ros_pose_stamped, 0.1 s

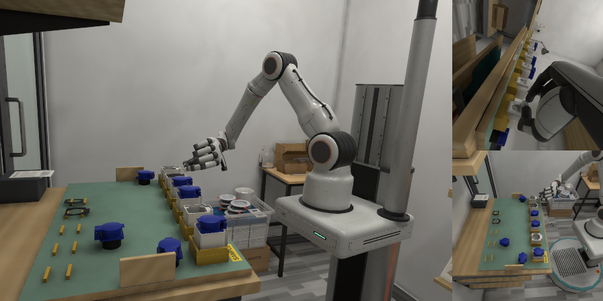R 402 -374 81, 96 0 -28, 5 99 14, 3, tips 24 49 155, 26 82 157, 9 64 89, -14 60 80, -31 60 73. Base. Camera 829 683 380, -48 -85 -19, -87 48 5
pose: {position: {x: 0.4024, y: -0.3737, z: 0.0812}, orientation: {x: 0.062, y: 0.797, z: 0.044, w: 0.599}}
gripper: {position: 0.0028}
thumb: {thumb_x: 0.0245, thumb_y: 0.0490, thumb_z: 0.1546}
index: {index_x: 0.0258, index_y: 0.0822, index_z: 0.1571}
middle: {middle_x: 0.0091, middle_y: 0.0640, middle_z: 0.0888}
ring: {ring_x: -0.0145, ring_y: 0.0601, ring_z: 0.0797}
little: {little_x: -0.0310, little_y: 0.0596, little_z: 0.0726}
base: {forward: 0.0000, left: 0.0000, turn_left: 0.000}

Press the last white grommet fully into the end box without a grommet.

pose: {position: {x: 0.4042, y: -0.3743, z: 0.0626}, orientation: {x: 0.060, y: 0.801, z: 0.043, w: 0.594}}
gripper: {position: 0.0000}
thumb: {thumb_x: 0.0253, thumb_y: 0.0541, thumb_z: 0.1524}
index: {index_x: 0.0267, index_y: 0.0769, index_z: 0.1543}
middle: {middle_x: 0.0091, middle_y: 0.0634, middle_z: 0.0891}
ring: {ring_x: -0.0147, ring_y: 0.0599, ring_z: 0.0795}
little: {little_x: -0.0302, little_y: 0.0591, little_z: 0.0732}
base: {forward: 0.0000, left: -0.0001, turn_left: 0.000}
